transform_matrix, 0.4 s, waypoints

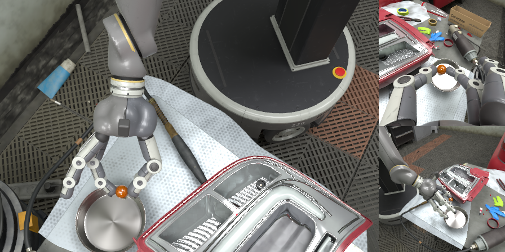R 566 514 165, 29 75 -60, 95 -27 12, 19, tips 0 -23 175, 30 95 176, 0 19 177, -30 95 176. Camera 483 731 893, -9 -38 -92, -97 24 -1
matrix: 0.072 0.954 0.290 0.566 0.605 -0.273 0.748 0.514 0.793 0.121 -0.597 0.165; gripper: 0.019; thumb: 0.000 -0.023 0.175; index: 0.030 0.095 0.176; middle: 0.000 0.019 0.177; ring: -0.030 0.095 0.176

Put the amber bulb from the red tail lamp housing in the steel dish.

matrix: 0.193 0.863 0.467 0.612 0.565 -0.486 0.666 0.518 0.802 0.135 -0.582 0.114; gripper: 0.004; thumb: 0.000 -0.013 0.172; index: 0.030 0.096 0.176; middle: 0.000 0.002 0.171
